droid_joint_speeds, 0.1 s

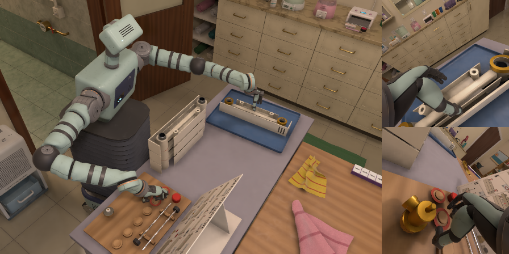R joints 16 97 -19 107 117 -44 -11, 472 -404 860, 1 0 -100, 82 57 1, 30, tips 13 10 91, 13 69 91, 5 37 62. L joints 88 34 -45 44 71 -115 143, 733 274 931, 24 -14 -96, -17 -98 10, 66, tips 13 0 104, 18 -79 106, 3 -79 105. Torso joints 182. Base. Camera 821 -1034 1968, -23 68 -69, 93 36 4

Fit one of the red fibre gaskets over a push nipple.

[-0.05, -0.03, 0.01, -0.04, 0.01, 0.02, -0.07, 0.62, 0.000, 0.000, 0.000, 0.000, 0.000, 0.000, 0.000, 0.000, 0.000, 0.00, 0.00, 0.00, 0.01, 0.00, 0.00, 0.00, 0.18, 0.000, 0.000, 0.000, 0.000, 0.000, 0.000, 0.000, 0.000, 0.000, 0.000, 0.000, 0.000, 0.00]
